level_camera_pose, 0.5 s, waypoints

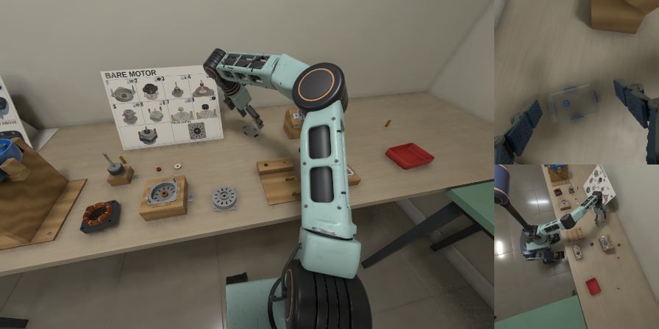R 20 424 689, 40 87 30, 61 0 -79, 108. Base. Camera 503, 0 72 70, 100 0 0
R505606422540587530561500421108 B500500500

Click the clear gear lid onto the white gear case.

R505606422540587531561500421108 B519507500
